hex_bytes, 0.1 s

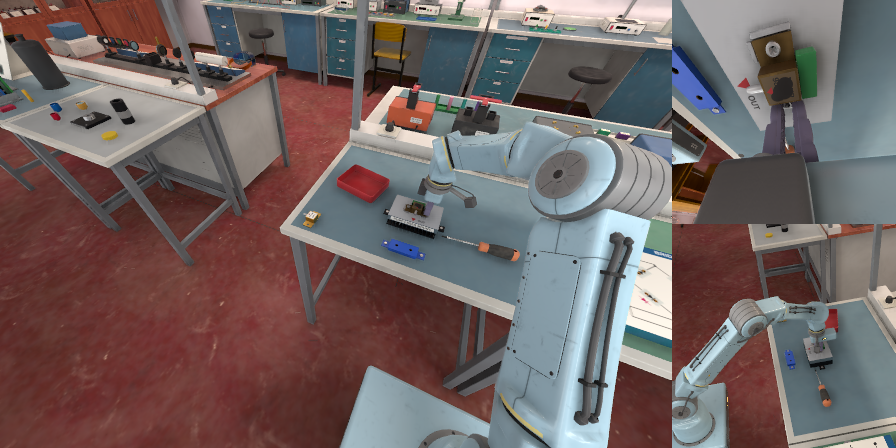R 269 534 532, 0 100 0, 42 0 91, 9. Camera 598, 0 75 67, 100 0 0

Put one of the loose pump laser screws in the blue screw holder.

7FF8007F38007FE73DE9D
